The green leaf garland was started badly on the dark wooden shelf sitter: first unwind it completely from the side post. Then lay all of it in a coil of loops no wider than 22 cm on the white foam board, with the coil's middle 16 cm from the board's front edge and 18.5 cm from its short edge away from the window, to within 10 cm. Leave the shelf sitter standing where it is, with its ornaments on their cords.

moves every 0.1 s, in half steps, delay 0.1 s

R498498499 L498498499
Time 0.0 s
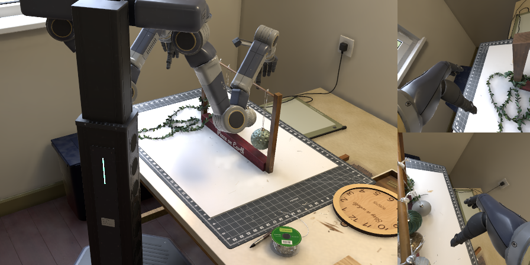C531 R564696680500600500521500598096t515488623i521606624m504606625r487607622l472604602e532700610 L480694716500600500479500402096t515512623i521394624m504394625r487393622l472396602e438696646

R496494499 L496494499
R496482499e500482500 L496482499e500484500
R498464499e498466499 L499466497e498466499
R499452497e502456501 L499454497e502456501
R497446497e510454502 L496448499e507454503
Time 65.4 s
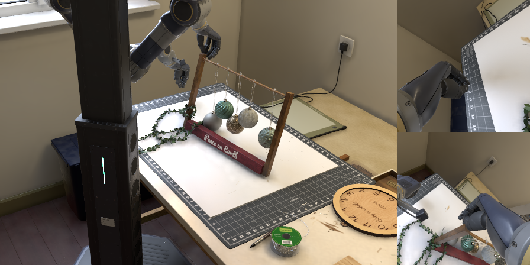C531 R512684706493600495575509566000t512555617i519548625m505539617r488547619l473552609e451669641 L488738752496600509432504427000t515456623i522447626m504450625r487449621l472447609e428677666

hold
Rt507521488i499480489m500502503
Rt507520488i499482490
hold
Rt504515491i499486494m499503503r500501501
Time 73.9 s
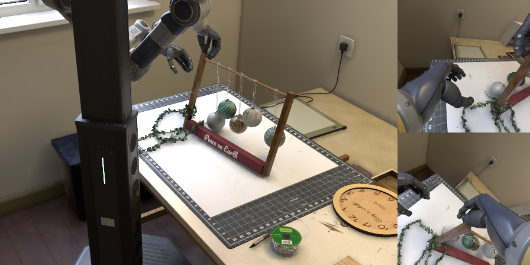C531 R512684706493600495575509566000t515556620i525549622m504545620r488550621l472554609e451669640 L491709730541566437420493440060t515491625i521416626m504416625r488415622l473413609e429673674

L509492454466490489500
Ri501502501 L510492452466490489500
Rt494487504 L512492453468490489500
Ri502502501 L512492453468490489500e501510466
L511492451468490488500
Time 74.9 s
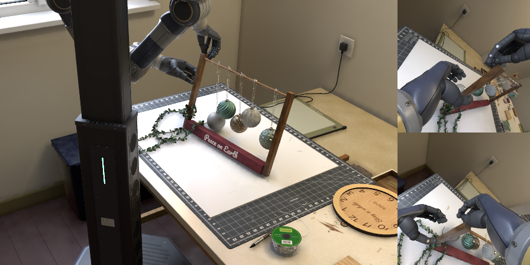C531 R512684706493600495575509566000t515555621i527550623m504545620r488550621l472554609e451669641 L500705703561517423427473437053t515486625i521418626m504418625r488418622l473417609e425681655

Rm499506503 L527506463t500495500i500503500m500501500
L522504472t500506500i500498500
L510502485
hold
hold
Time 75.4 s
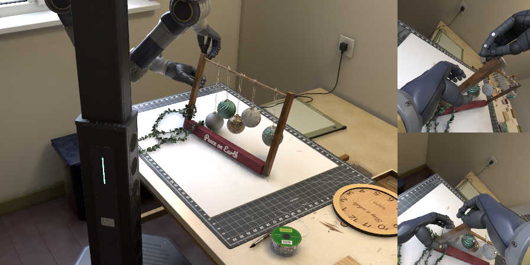C531 R512684706493600495575509566000t515554620i527550623m504545620r488550621l472554609e451669641 L505706697561517423427473436050t515485624i521420626m504420625r488419622l473417609e423682649

Lt500491500i500508500m500508500r500508500l500508500
Ri500501501 Lt500488500i500512500m500512500r500512500l500513500
Lt500488500i500513500m500512500r500512500l500513500
Ri500501500 Lt500489500i500513500m500512500r500513500l500512500
Lt500492500i500506500m500505500r500506500l500505500
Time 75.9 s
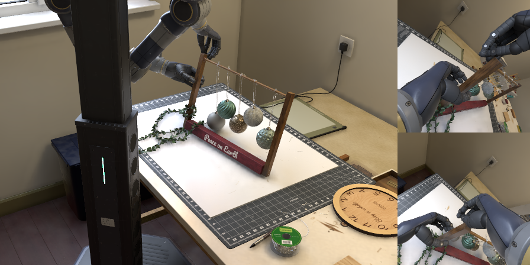C531 R512684706493600495575509566000t515554620i527550624m504545620r488550621l472554609e451669641 L505706697561517423427473436028t515474624i521432626m504432625r488431622l473430609e423682649

Lt500497500i500505500m500505500r500506500l500505500
Lt500499499i500503499m500501500r500506500l500506500
Lt501487495i500509497m500504498r500507500
Lt502475490i500514494m500506497
Lt503471488i499515494m500507497r500506498
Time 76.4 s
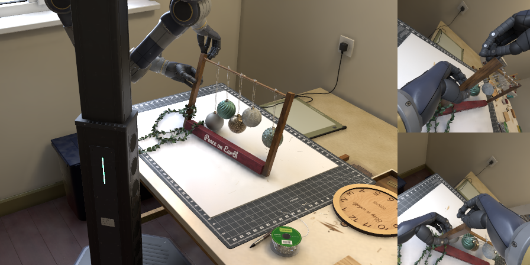C531 R512684706493600494575509566000t515554620i526550623m504545620r488550621l472554609e451669641 L505706697561517423427473437016t515470624i521439625m504438625r487440623l473440609e423682649

Lt503470487i499516494r501507497
Lt503470487
Lt503471488r501507497
Lt503474490i499515495m500505498
Lt502477491i499513495m500504498r500506498
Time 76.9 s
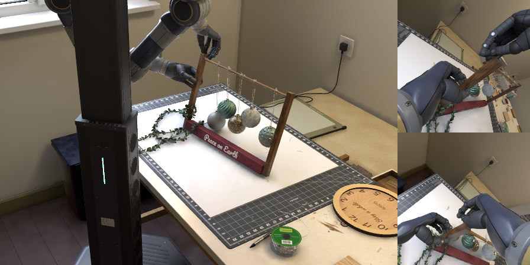C531 R512684706493600494575509566000t515554620i526550623m504545620r488550621l472554609e451669641 L505706697561517423427474436014t515468624i521440625m504439624r487440622l473440609e423682649

Rm500506503 Lt502480493i500511496m500503499
Lt502483494i500509497m500502499r501505498
Lt501484495
R499496497t493488503i501500500m499506503r500501500l500501500 Lt501486495i499508497
R501480498501502498500t492480505i501506502m499513505r499508501l499507501 Lt501486496
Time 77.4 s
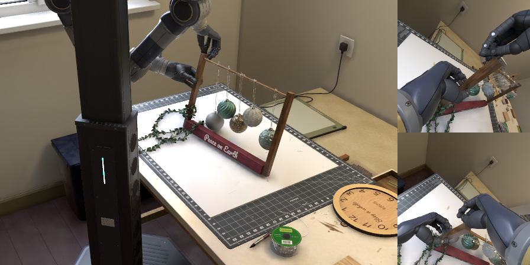C531 R512684706493600494575509566000t516554620i527550623m504545620r488550621l472554609e451669641 L505706697561517423427474436015t515469624i521440625m504439624r488440622l473440609e423682649

R503464499503504497500t493471505i501520502m498523504r499518501l499516501 Lt501485495
R503458499503506497500t493466505i501527502m499531504r500522501l500519501 Lt502480493i500511496
R503458499501506496500t494470502i500520500m499523501r501515500l500514500 Lt502477492i500512496m501503499
R501458498501506496500t498474500i499511500m501512500r501510499l501510499 Lt503474490r500505498
R503462499503504497500t501488500i498504500r500505499l501506499 Lt503474490i499512496m500504499r500506497
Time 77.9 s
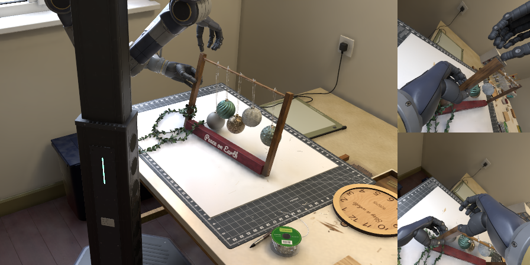C531 R513674706496600497578505562039t509521625i528575625m503575624r488572622l472573610e449665646 L505706697561516423427474437015t515469624i521440625m504439624r488440622l473440609e423682649

R501476496503506497500t503498500m501502501 L501500498500502500500t502474490i499514495m500506498l500502500
R500490496501508496500i497500500r500502500 L500498500501502498500t502476491
R498498495501506498500t502503500i497500500m500500501l500501500 L501496503503502497500t502477492i500513496m500505498r501505498
R498498495501506498500t502502499i497499500 L505496504504504495500t502479493i500512496m500504499
R498498495503506499500 L508494507504504495500t501481494i500511497m500503499
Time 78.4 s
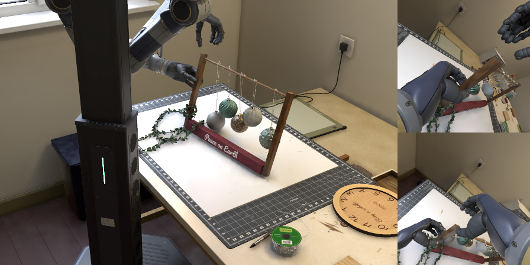C531 R513670706498600499582502558047t512516625i524577625m504577625r488577621l472578609e448664647 L506706697560517422426476437014t515469624i521440625m504439624r487440622l473442609e424682650

R500498496503506499500t502501500i498500500m500499500 L509492510505506493500t501484495i500510497r500504499
R500498494501508498500i499500500 L511492511507506492500t500486496i500509497m500503499r500503499
R498498495501508498500 L512494513507506492500t500488496i500508497m500502499
R499498497500500500500 L499498497500500500500t500489497i500506498
Rt501500499i499500500
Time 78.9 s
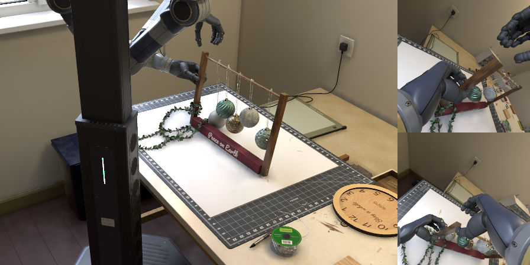C531 R513670705500600500585500553044t514517625i522577625m504577625r488577621l472579609e448664646 L508705700558517420421484440015t515470624i521440625m504439625r487439622l473442609e428679656

hold
Rt501500500 Lt502489497
hold
Lt502488497
Lt502484495i499508497r501504498
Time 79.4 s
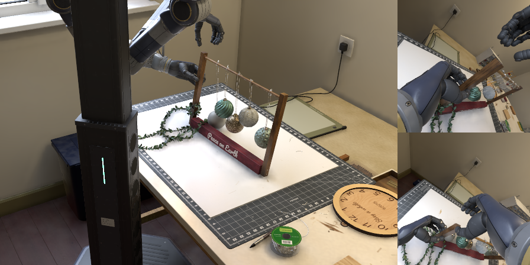C531 R513670705499600500584501554044t515517624i521577625m504577625r488577621l472579609e448664646 L507705699558517420423482439016t515470624i521440625m504439624r487439622l473442609e427680654

R499500497 Lt502482495i499509497m501503499
Lm501504499
Lt502481494i500510497
Re512510503 Lt502483495r500503499
Re538532502 Lt502484495i500509497
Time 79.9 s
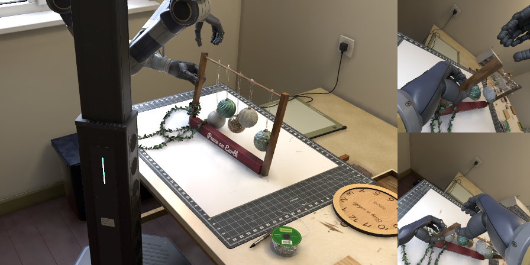C531 R513670705499600500584501554044t515517624i521577625m504577625r488577621l472579609e448664646 L507705699558516420423482439015t515469624i521440625m505439625r488439621l473442609e427680654

R501498498e557544503 Lt502486496m500503499
Re562544505 Lt502487497i499508498
Re561538505 Lt502488497i499507498
Re559532504 Lt502489497
Re556526505 L499498497t502490497i500506498m500502499r500503499
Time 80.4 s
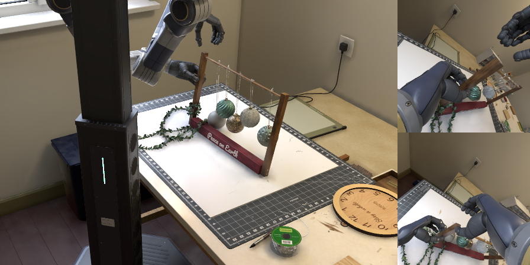C531 R513670706500600500584501554044t515517624i521577625m504577625r488577621l472579609e462674647 L508705699558517420423482439015t515469624i521440626m505439625r487439621l473442609e427680654

Re554524506 Lt502491497i500505498
Re552520505 Lt502492498r500502499
Re542514504 Lt502490498
Lt502486496i499507498m500503499r501503499
Lt502483495i499509498
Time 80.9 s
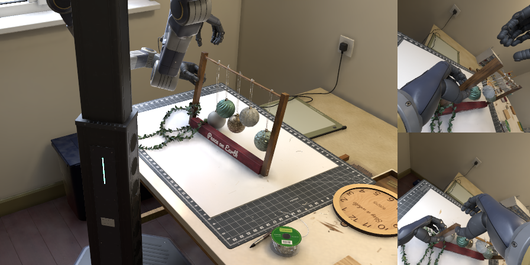C531 R513670705499600500584501554044t515517624i521577625m504577625r488577621l472579609e477680647 L508705699558517420423482439016t515470624i521440625m505439625r487439621l473442609e427680654

Lm500504498l500501500
Lt502485496m500504499
Lt502487497i500508498
Lt502488497m500503499r500502499
Lt502491498i500506498m500502499
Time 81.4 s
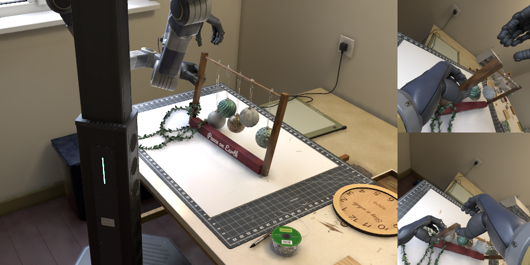C531 R513670705499600500584501554044t515517624i521577625m504577625r488577621l472579609e477680648 L508705699558516420423482439015t515470624i521440626m504439625r488439621l473443609e427680654

L501498498t502493498i500504498
L501498498501502498500t502495499i500503499m500501500r500501500
L504496501503502497500t501496499
L507496505504502495500t501494499
L508496507505504493500t501495499m500501499
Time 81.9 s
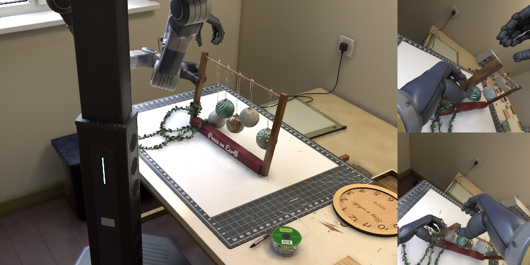C531 R513670705499600500584501554044t515517624i521577625m504577625r488577621l472579609e477680648 L508705700558517420422484440017t515471625i521440626m504439625r488439622l473443609e428679655

L507496509505506493500
L509498510507506494500t501496499i500503499
L510498513507506492500
R497500497 L508500512506506491500t501496499
L506502511506506491500t501493498i500504498
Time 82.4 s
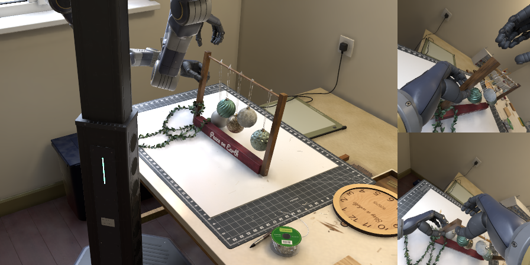C531 R513670705499600500584501554044t515517624i521577625m504577625r488577621l472579609e477680648 L511705703554517418417493444017t515471625i521439626m504439625r488440621l473443609e432676662

L506502511507504494500t501492498i499505498
L505502509504504495500t500491498i499506498m500501500
L502502505504502495500t499489497i499509498m500502500r500501500
L499502504503502497500t499486496i500511497m500503499
L497500501t499488497i500511497
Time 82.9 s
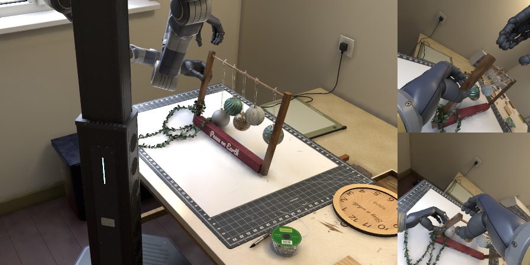C531 R513670705499600500584501554044t515517624i521577625m504577625r488577621l472579609e477680647 L513706705552517416415499447016t517469624i521438626m504440625r488440621l473443609e434672669

R498498499 Lt498490497i500510497m500502499
Lt498492498i500509498m500501500
L498500499t497493498i500507498m500500501
Lt497495498
Lt497496499i499506498
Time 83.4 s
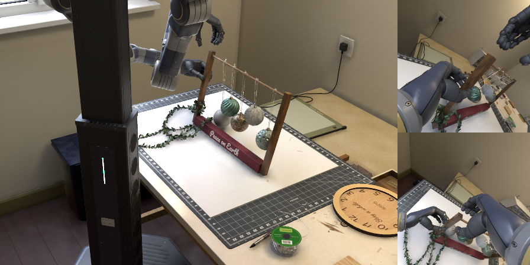C531 R513670705499600500584501554044t515517624i521577625m504577625r488577621l472579609e477680647 L513706705552517416415500447016t517470625i521438626m504440625r488441621l473443609e434672670

Lt497496499
hold
Li500505499m500499500
Lt498496499
Li500504499
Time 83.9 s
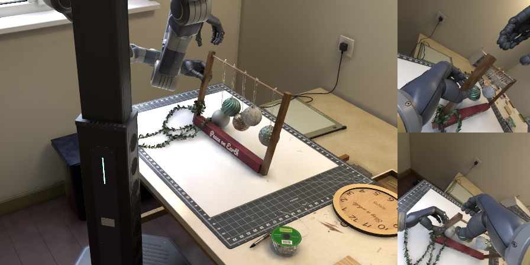C531 R513670705499600500584501554044t515517624i521577625m504577625r488577621l472579609e477680647 L513706706552518416415500447017t517471625i521438626m504440625r488441621l473443609e434672670

hold
Lt498497500
hold
hold
hold
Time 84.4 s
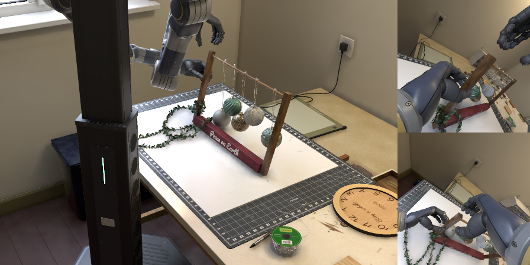C531 R513670705499600500584501554044t515517624i521577625m504577625r488577621l472579609e477680647 L513706706552518416415500448018t516471625i521438626m504440625r488441621l473443609e434672670

hold
hold
hold
hold
Lt499497499
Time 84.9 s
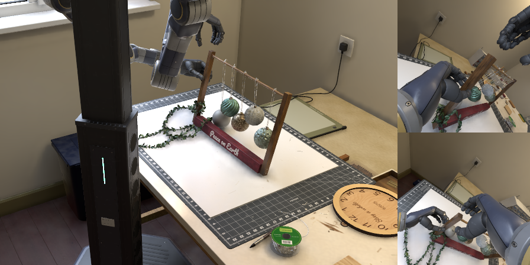C531 R513670705499600500584501554044t515517624i521577625m504577625r488577621l472579609e477680647 L513706706552518416415500448018t516472625i521438626m504440625r488441621l473443609e434672670

hold
hold
hold
hold
hold
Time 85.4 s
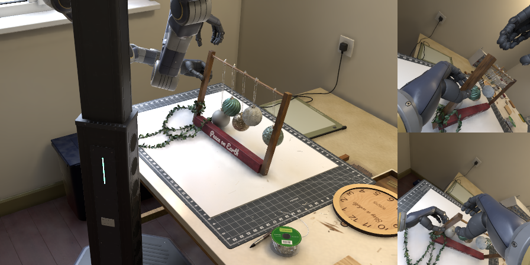C531 R513670705499600500584501554044t515517624i521577625m504577625r488577621l472579609e477680647 L513706706552518416415500448018t516472625i521438626m504440625r488441621l473443609e434672670

hold
hold
hold
hold
hold
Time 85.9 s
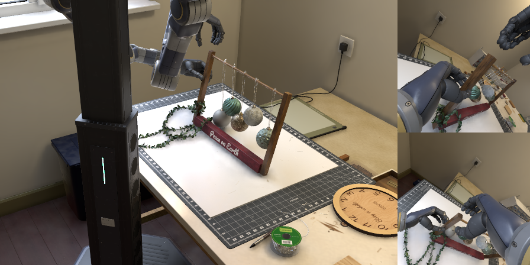C531 R513670705499600500584501554044t515517624i521577625m504577625r488577621l472579609e477680647 L513706706552518416415500448018t516472625i521438626m504440625r488441621l473443609e434672670

hold
hold
hold
hold
hold
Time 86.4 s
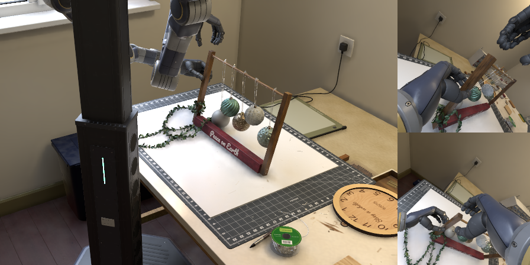C531 R513670705499600500584501554044t515517624i521577625m504577625r488577621l472579609e477680647 L513706706552518416415500448018t516472625i521438626m504440625r488441621l473443609e434672670

hold
hold
hold
hold
hold
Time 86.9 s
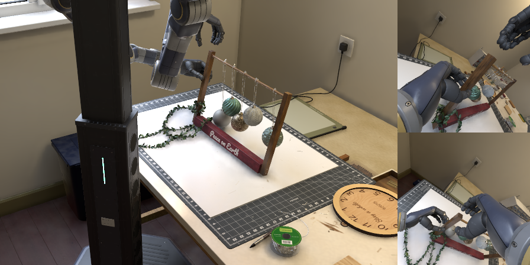C531 R513670705499600500584501554044t515517624i521577625m504577625r488577621l472579609e477680647 L513706706552518416415500448018t516472625i521438626m504440625r488441621l473443609e434672670

hold
hold
hold
hold
hold
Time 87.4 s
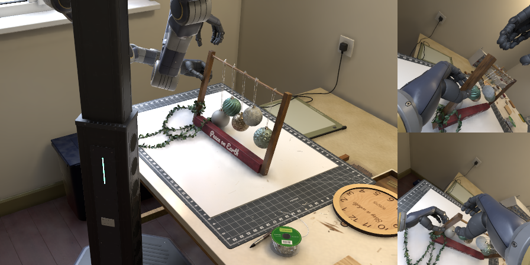C531 R513670705499600500584501554044t515517624i521577625m504577625r488577621l472579609e477680647 L513706706552518416415500448018t516472625i521438626m504440625r488441621l473443609e434672670

hold
hold
hold
hold
hold
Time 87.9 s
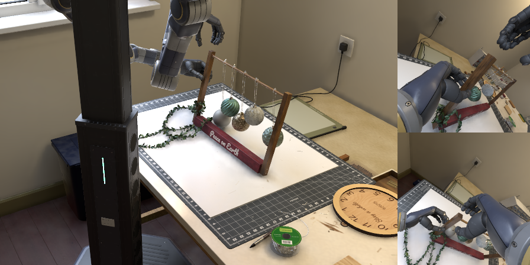C531 R513670705499600500584501554044t515517624i521577625m504577625r488577621l472579609e477680647 L513706706552518416415500448018t516472625i521438626m504440625r488441621l473443609e434672670

hold
hold
hold
hold
hold
